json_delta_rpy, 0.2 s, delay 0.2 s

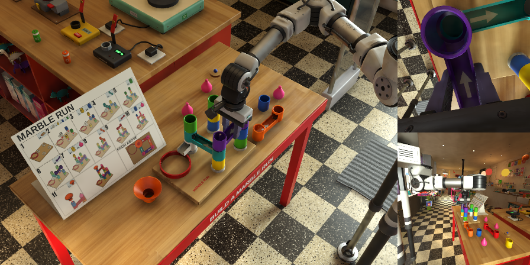R 644 125 146, 0 0 -100, 97 -23 0, 30. Base. Camera 317 968 1145, 31 -59 -74, -89 -46 0

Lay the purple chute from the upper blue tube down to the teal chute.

{"arm": {"position": {"x": 0.1, "y": 0.0, "z": -1.2}, "grip": 0.62}}
